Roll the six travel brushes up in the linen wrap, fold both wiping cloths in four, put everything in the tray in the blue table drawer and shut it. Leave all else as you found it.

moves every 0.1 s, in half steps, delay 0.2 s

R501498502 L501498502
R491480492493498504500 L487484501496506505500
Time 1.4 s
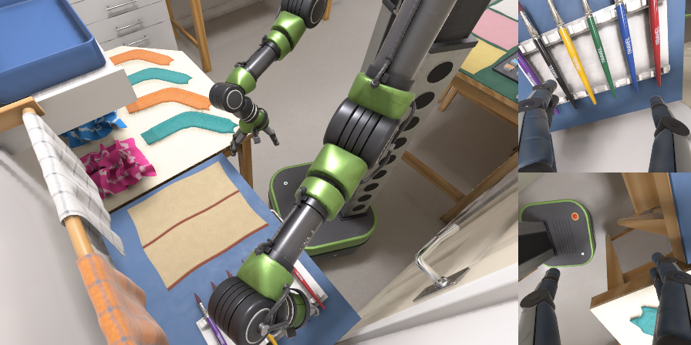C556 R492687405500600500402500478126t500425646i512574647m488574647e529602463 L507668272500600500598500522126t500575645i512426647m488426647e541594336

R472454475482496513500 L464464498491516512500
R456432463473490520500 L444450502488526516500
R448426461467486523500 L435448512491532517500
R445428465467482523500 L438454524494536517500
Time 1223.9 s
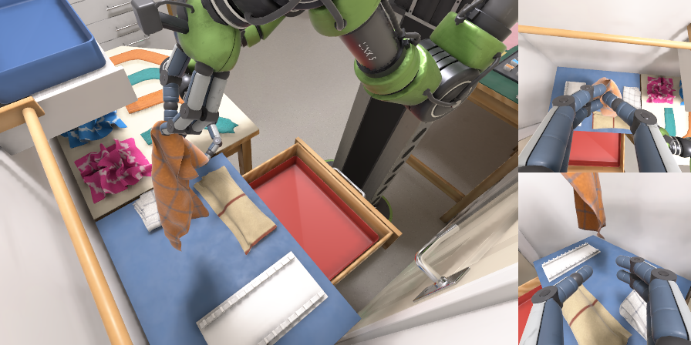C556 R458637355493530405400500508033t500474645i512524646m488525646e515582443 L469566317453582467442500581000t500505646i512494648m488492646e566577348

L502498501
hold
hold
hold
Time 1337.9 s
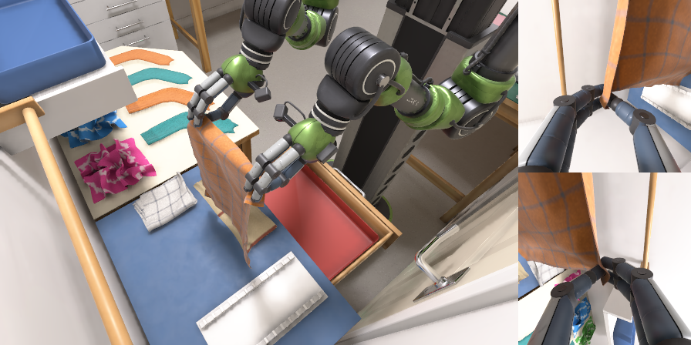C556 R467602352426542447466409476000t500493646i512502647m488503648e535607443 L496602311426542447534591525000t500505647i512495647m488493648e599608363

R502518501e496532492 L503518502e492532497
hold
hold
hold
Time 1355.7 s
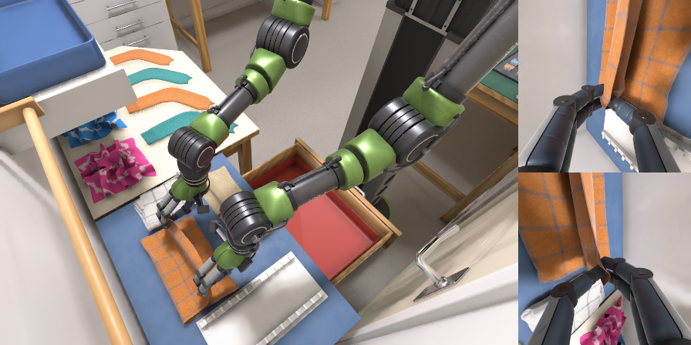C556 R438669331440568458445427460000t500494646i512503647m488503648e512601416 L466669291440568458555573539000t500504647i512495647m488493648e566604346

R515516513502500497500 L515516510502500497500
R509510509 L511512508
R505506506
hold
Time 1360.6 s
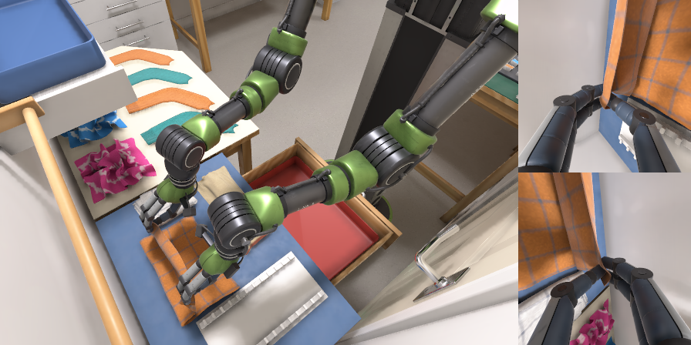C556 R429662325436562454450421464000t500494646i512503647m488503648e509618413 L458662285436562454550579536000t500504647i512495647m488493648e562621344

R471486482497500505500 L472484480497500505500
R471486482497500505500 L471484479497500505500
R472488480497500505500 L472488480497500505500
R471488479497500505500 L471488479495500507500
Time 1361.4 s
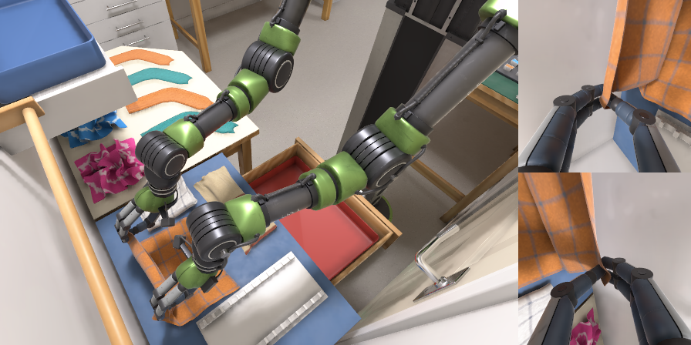C556 R418658317432556452455417468000t500494646i512503647m488503648e502611407 L447658277433556451545583532000t500504647i512495647m488493648e554615339

R495530497 L495530497501500498500
R507532505501500498500 L507530505
R518528513502500497500 L518528513502500497500
R525524517503500495500 L525526517503500495500
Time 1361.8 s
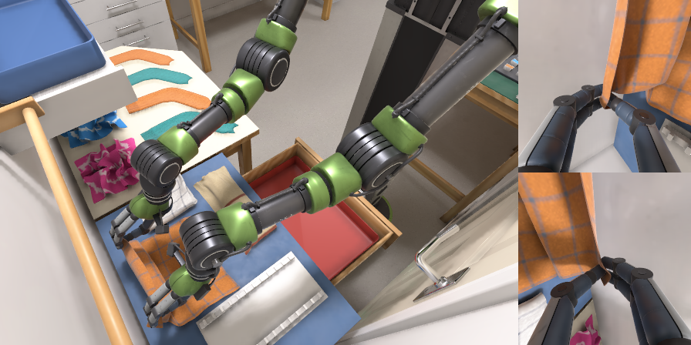C556 R415662315432555451455416468000t500494646i512503647m488503648e500608404 L444662275432555451545583532000t500504647i512495647m488493648e551612337

R528522520503500495500 L526522518503500495500
R528520520503500495500 L526520518503500495500
R528520520503500495500 L528520520503500495500
R528518520503500495500 L529518521503500495500
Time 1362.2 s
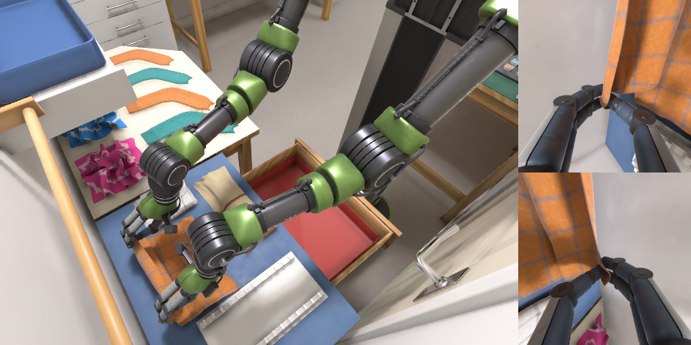C556 R420667318434558453453419466000t500494646i512503647m488503648e502611406 L448667278434558452547581534000t500504647i512495647m488493648e554615339

R528516522503500495500 L531516522503500495500
R530514524503500495500 L531514522503500495500
R530512524503500495500 L530512524503500495500
R531514522505500493500 L530512524503500495500
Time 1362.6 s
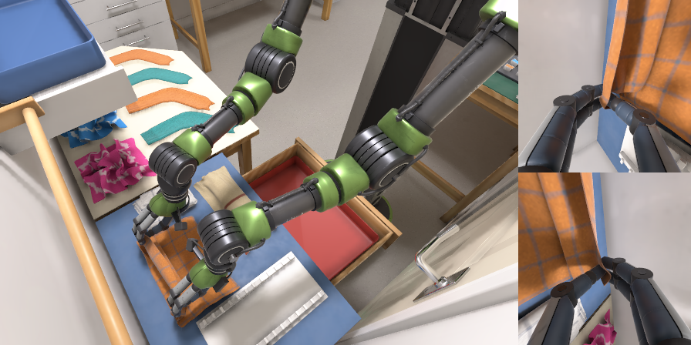C556 R425671321436561454450421465000t500494646i512503647m488503648e505614409 L453671281436561454550579536000t500504647i512495647m488493648e558618341

R531512522505500493500 L531512522503500495500
R531514522503500495500 L531514522503500495500
R531512522503500495500 L531512522503500495500
R531512522503500495500 L531512522503500495500
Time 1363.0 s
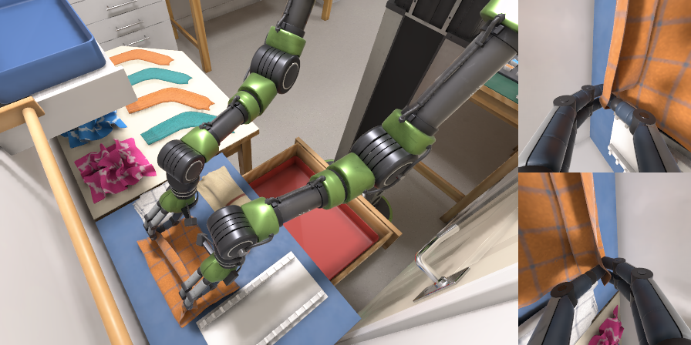C556 R430673325438564456448423463000t500494646i512503647m488503648e507617412 L458673285438564455552577537000t500504647i512495647m488493648e561620343

R531510522503500495500 L531510522503500495500
R531512522503500495500 L531512522503500495500
R529510521 L528510522503502495500
R527510521502500497500 L528510520503502495500
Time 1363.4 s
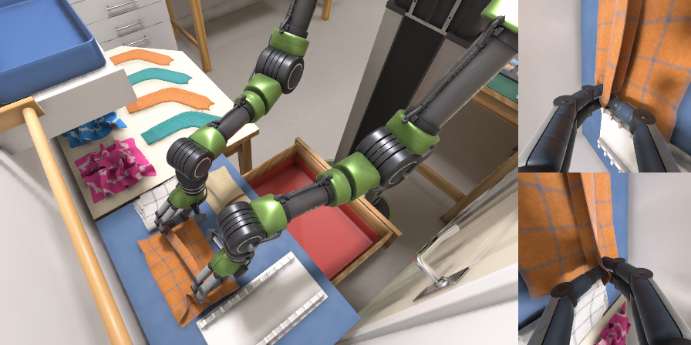C556 R435676329440567457445426461000t500494646i512503647m488503648e511620415 L464676289440567456554574539000t500504647i512495647m488493648e565623345

R522508518502500497500 L523508516502500497500
R516504512 L516506512
R510502507 L510502507
hold
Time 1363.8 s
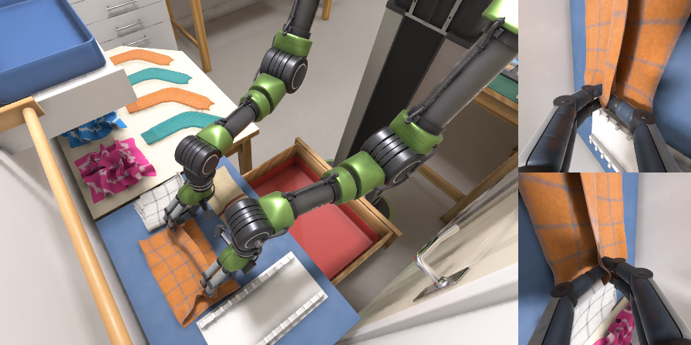C556 R440678332441569458444428460000t500494646i512503647m488503648e513622418 L468678292441569458556572540000t500504647i512495647m488493648e568625347

hold
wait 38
R505500503 L505500503
R507500505501500498500 L507500505501500498500
R511502508 L511502508
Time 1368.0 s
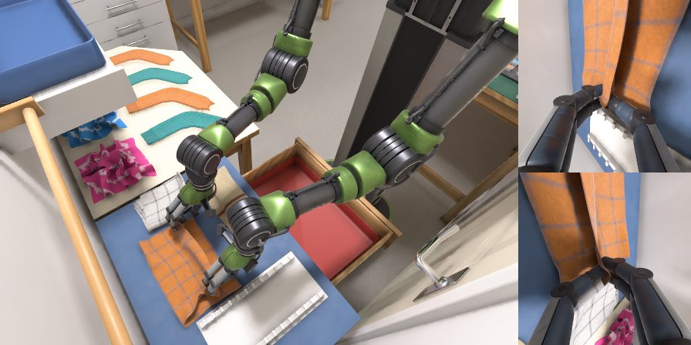C556 R440678332441569458443428460000t500494646i512503647m488503648e514623419 L469678293441569458556572541000t500504647i512495647m488493648e569625348

R513502509501500498500 L515502510501500498500
R516504512502500497500 L518504513502500497500
R518504513 L519504511
R520506514502500497500 L521506512502500497500
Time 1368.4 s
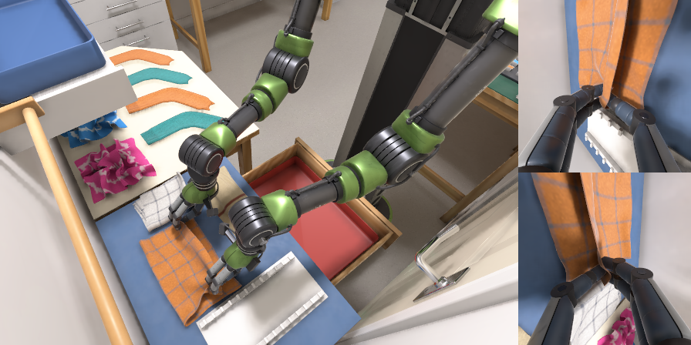C556 R442679333442570459443429459000t500494646i512503647m488503648e515623420 L471679294442570458557571541000t500504647i512495647m488493648e570626348

R518506513502500497500 L521506512502500497500
R516504512 L518504513
R516504512502498497500 L516504512502500497500
R515504510 L515504510
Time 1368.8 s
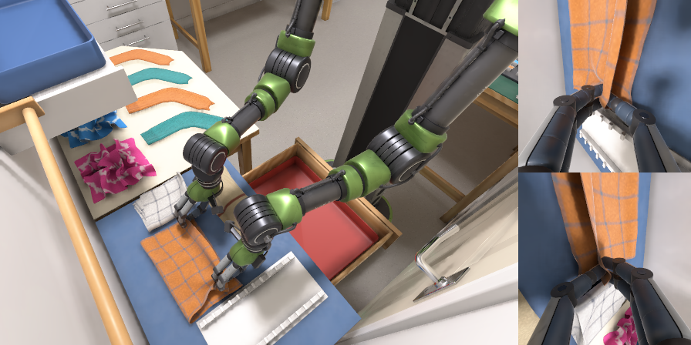C556 R446680336444572460441431458000t500494646i512503647m488503648e517625422 L474680296444572460558569542000t500504647i512495647m488493648e573627350

R510502507501500498500 L510502507
L507500505
hold
hold
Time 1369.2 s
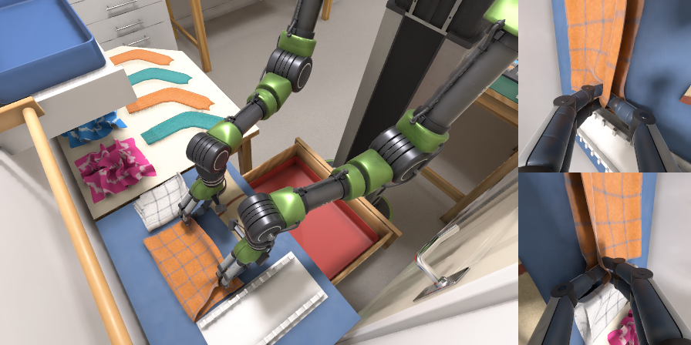C556 R447681337445573460440432458000t500494646i512503647m488503648e518625423 L476681297445573460559568543000t500504647i512495647m488493648e574628350

hold
R502496501t500514493m500488494 L502496501t500485492i500510495m500514494
R502494501t500506496i500497497m500495496 L502494501t500493495i500504497m500507496
R502492501t500495499i500508499m500507499 L502492501t500506498i500494499m500496498
R500492503t500488500i500513499m500513499 L502492501t500513499i500488499m500490498
R500492503t500487501i500514500m500514500 L502492501t500514500i500487500m500489499
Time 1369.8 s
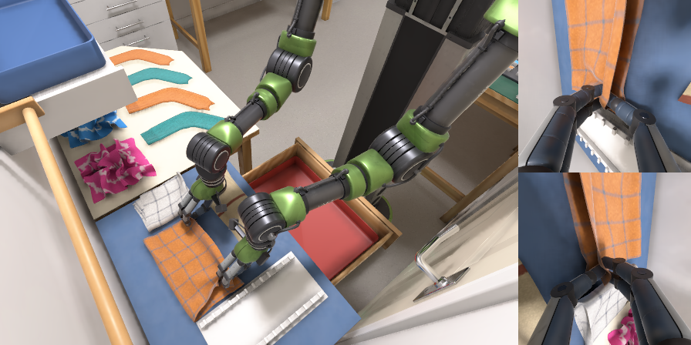C556 R447680337445573460440432458000t500494646i512503647m488504648e518625423 L476680298445573460559568543000t500505646i512495647m488493648e575628350

R502492504i500510500m500510500 L502492501
Rt500497500i500504500m500504500 Lt500504500i500496500m500496500
R502496501 L502494501m500499500
Li500501500
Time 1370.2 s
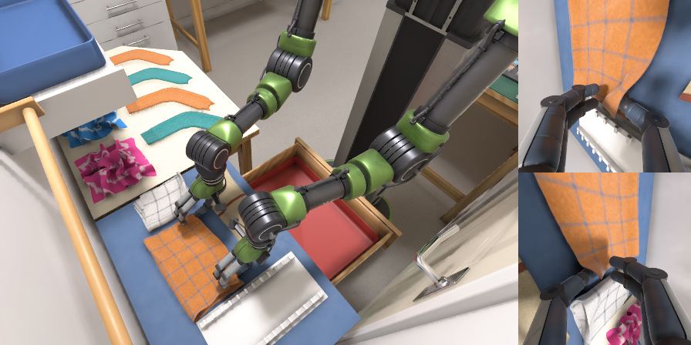C556 R447679337445573460440432458019t500481646i512517646m488517647e518626423 L476679297445573460559568543019t500519645i512482646m488483646e575628350

hold
hold
R503498502 L503498502501500498500
R507496505501500498500 L507498505
R510496510503500495500 L510498507502500497500
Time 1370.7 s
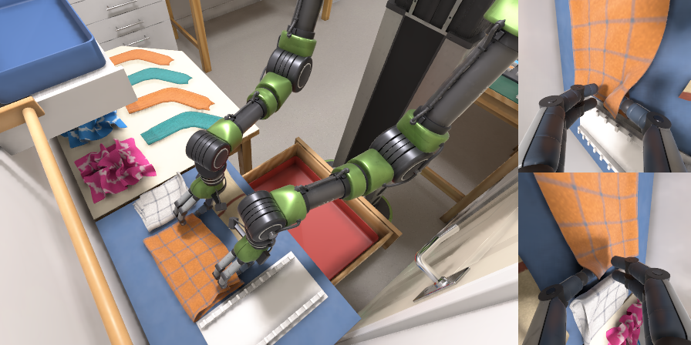C556 R447679337445573460440432458019t500481645i512517646m488517647e518625423 L476679297445573460559568543019t500519645i512483646m488482646e575628350

R514496512505500493500 L515496510503500495500
R517498514505500493500 L516496512505500493500
R518498513506500492500 L518496513506500492500
R520498514506500492500 L520498514506500492500
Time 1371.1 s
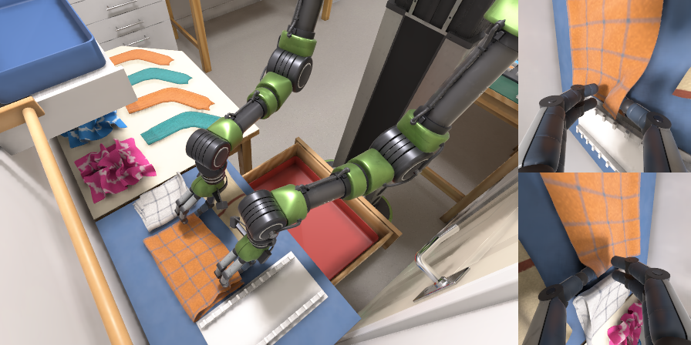C556 R449678339447576462438434456019t500481645i512517646m488517647e518626423 L478678299447575462561566544019t500519645i512483646m488482646e575628351

R517496514506500492500 L521498512506500492500
R517496514506500492500 L519498511506500492500
R515496513505500493500 L517496510506500492500
R512498511503500495500 L513496509
